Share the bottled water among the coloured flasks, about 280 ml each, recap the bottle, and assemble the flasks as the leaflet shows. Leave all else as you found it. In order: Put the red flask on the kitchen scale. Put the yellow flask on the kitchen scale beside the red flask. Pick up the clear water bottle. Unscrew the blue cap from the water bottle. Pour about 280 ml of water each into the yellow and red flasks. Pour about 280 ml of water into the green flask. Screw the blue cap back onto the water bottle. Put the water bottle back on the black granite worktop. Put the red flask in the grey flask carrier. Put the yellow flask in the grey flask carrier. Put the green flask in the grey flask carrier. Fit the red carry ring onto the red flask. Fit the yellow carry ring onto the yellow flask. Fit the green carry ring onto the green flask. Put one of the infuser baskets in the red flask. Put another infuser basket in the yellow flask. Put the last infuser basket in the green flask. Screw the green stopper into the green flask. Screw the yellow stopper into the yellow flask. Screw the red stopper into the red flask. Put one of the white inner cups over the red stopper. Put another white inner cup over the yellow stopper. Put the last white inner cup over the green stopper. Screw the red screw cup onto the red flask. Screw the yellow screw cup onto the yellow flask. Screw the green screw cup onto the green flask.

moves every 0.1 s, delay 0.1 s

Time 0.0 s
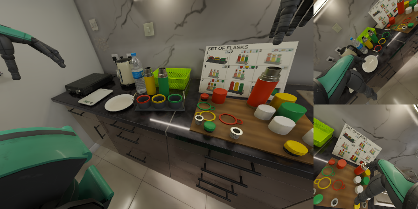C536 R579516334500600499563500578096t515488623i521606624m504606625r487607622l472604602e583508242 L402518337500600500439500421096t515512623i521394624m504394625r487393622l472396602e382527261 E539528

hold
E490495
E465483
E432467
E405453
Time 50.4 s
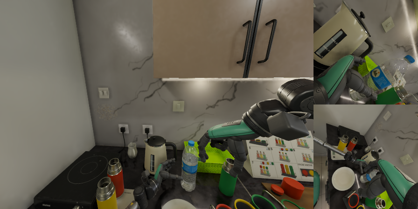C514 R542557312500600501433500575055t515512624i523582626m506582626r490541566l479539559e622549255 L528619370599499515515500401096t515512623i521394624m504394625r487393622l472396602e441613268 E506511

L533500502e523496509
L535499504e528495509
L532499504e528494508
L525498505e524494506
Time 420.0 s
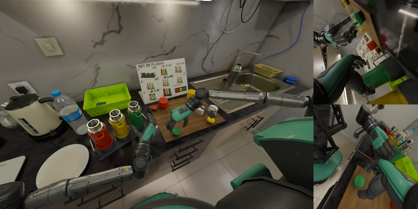C542 R530621337500600500405501470066t515506624i524587625m506587625r490540566l478539560e610542295 L481610336443509581418499442075t515498625i521408625m504408625r487408622l473406607e412584252 E477540

hold
hold
hold
hold
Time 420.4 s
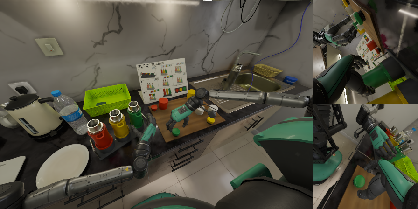C542 R530621337500600500405501470066t515506624i524587625m506587625r490540566l478539560e610542295 L481611336443509581418499442075t515498625i521408625m504408625r487408622l473406607e413584252 E477540

hold
hold
hold
hold
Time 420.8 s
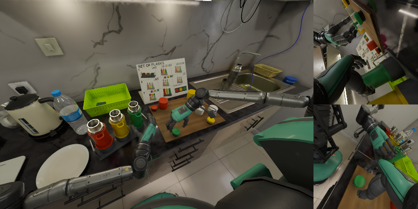C542 R530621337500600500405501470066t515506624i524587625m506587625r490540566l478539560e610542295 L481611336443509581418499442075t515498625i521408625m504408625r487408622l473406607e413584252 E477540

hold
R500507500t500506500i500494500m500495500
R499515501
R499519501m500495500
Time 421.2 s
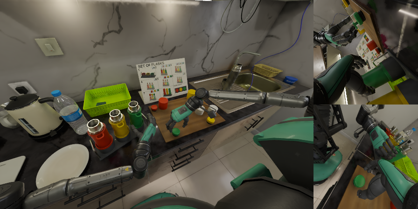C542 R530623337501600500405501470061t515508624i524585625m506585625r490540566l478539560e609543296 L481610336443509581418499442075t515498625i521408625m504408625r487408622l473406607e413584253 E477540

R499517500t500503500m500499500 L500500500
R500511500t500508500i500496500m500497500r500501498l501501498
Rt500501500i500499500m500499500r500501500l501500500
Rt500499500r500500501
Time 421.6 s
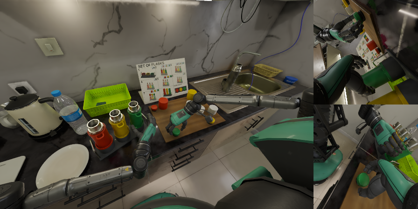C542 R530629337501600500405501470051t515515624i524580625m506581625r490540565l479539559e608545298 L481611336443509581418499442075t515498625i521408625m504408625r487408622l473406607e413584252 E477540

R500499499i500502500l500500501
hold
hold
hold
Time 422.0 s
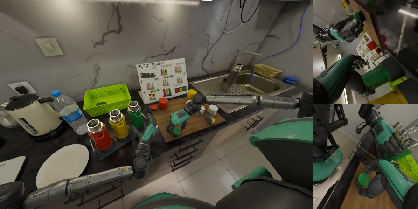C542 R530629337501600500405501470054t515513624i524581625m506581625r490540566l479539560e608545298 L481611336443509581418499442075t515498625i521408625m504408625r487408622l473406607e413584252 E477540

hold
Rt500501500i500499500 L500500501
R500500500t500505500i500495500m500495500 L496500506
R500501500 L491500512501500500500
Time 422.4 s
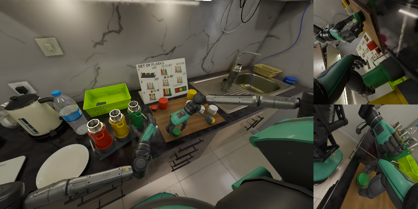C542 R530629337500600500405501470053t515513624i524581625m506581625r490540567l479539560e608545298 L481611336443509581418499442075t515498625i521408625m504408625r487408622l473406607e412584253 E477540

Rt500505500i500495500m500495500 L487500517
Rt500504500i500496500m500495500 L486500520
Rt500504500i500496500m500495500 L487499518
Rt500504500i500496500 L490499515e497493505
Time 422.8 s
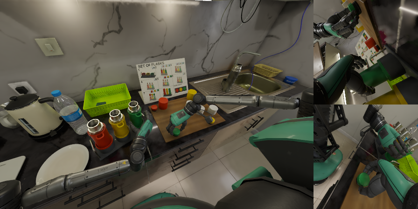C542 R530629337501600500405501470042t515518624i524575625m506575625r490540567l479539560e608545298 L475611344442508581418500442075t515498625i521408625m504408625r487408622l473406607e411582253 E477540

Rt500507499m500497499r500500499e499497502 L494499509
R500498500t502524494i499490498m500490496r500500497l500500498 L498500503
R500490500t504538487i498483496m499483494l501500497
R500480499t504537487m499483494r500500497
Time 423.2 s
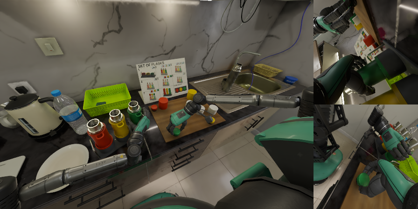C542 R530628337501600500405501470038t515521624i524573625m506573625r490540565l479539559e608543297 L473610347443508581418500442075t515498625i521408625m504408625r487408622l473406607e410581254 E477540

R500465500t503535488i498481495m500482494r500500497l501501497
R500453500500499500500t503531490i498483496m500483495r500500497
R500447500500496500500t502527492i498486497m500486496r500500497l500500498
R498446500499493500500t502522495i498489498m500488497r500500497l500500498
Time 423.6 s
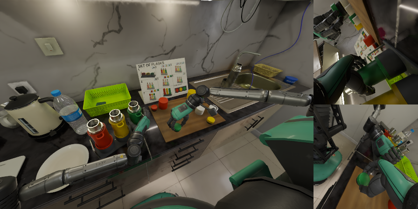C542 R530615337500600501405500469036t515521624i524573625m506573625r490540562l479540555e611541294 L473610347443508581418500442075t515498625i521408625m504408625r487408622l473406607e410581254 E477540

R491447502499489500500t501516497i499491499m500491498l500500498
R481451504499486500500t501513498i499493499m500493498r500501497l500501498
R469460507500483500500t500510498i499495499m500494498l500501498e474492532
R460468509500482499500t500508499i499496499m500496499
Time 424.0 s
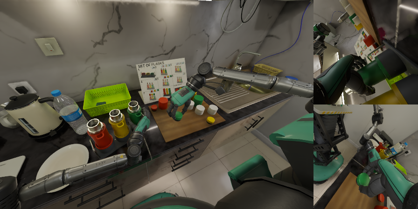C542 R524591338500600500412500453038t515520625i524573626m506573625r490540558l479540553e606537301 L473610347443508581418500442075t515498625i521408625m504408625r487408622l473406607e410581254 E477540

R455475510500481499500r500501499l500501499
R453481509500481500500t501512498i500495499m500494499
R451483509500481500500t501518496i499492499m500492498r499501499
R451484510500481500500t501519496r499501499e443493529
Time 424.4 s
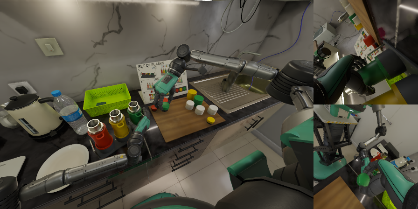C542 R505581342500600500429500430038t515519625i524573625m506573625r490541557l478542551e585535317 L473611347443508581418500442075t515498625i521408625m504408625r487408622l473406607e410581254 E477540

R451486510500481500500i499491498m500491497e439492524
R451488510500481500500t501517496r500501499e437492517
R451490509501482500500e435494511
R454494509501483501500t501516497i499493499m500492498e435495505
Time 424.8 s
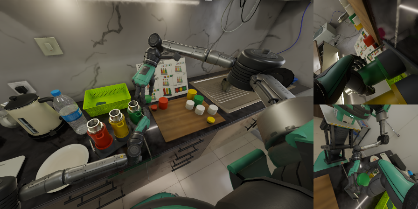C542 R484575346501600500451500413037t515520624i524572625m506573625r490542556l478542551e558532325 L473610347443508581418500442075t515498625i521408625m504408625r487408622l473406607e410580254 E477540

R468504506500488500500
R483509503500493500500t502518497i499492499m500491498
R494508502
Rt501517497m500491498
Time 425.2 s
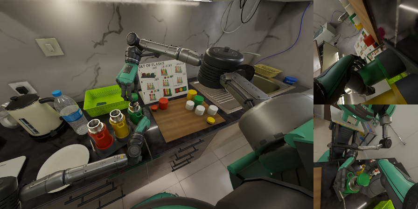C542 R473577349501600500466500406038t515520624i524573626m506573625r490543556l478542551e543533325 L473611347443508581418500442075t515498625i521408625m504408625r487408622l473406607e411581254 E477540

R501500500501500500500t501514497i499493498m500493498
Rt501511498i499494499m501494498
Rt500509498i499495499m501495498
Rm500496499
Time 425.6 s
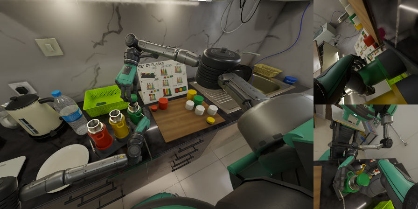C542 R472577349501600500466501406038t515520625i524573625m506573626r490543556l478542551e543533325 L473611347443508581418500442075t515498625i521408625m504408625r487408622l473406607e410581254 E477540

Rt500511498m500495499
Rt501514498i499494499m500493499
Rt502519496i499491498m500490497
hold
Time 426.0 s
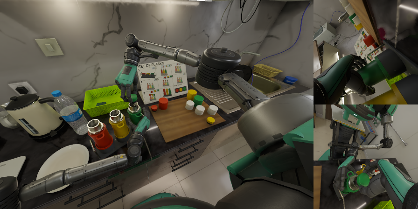C542 R472577349501600501466501406038t515520624i524573625m506573626r490543556l478542551e543533325 L473611347443508581418500442075t515498625i521408625m504408625r487408622l473406607e410581254 E477540

Rt502517496m500491497
Rt501516497i499492499m500492498
Ri499493499
hold
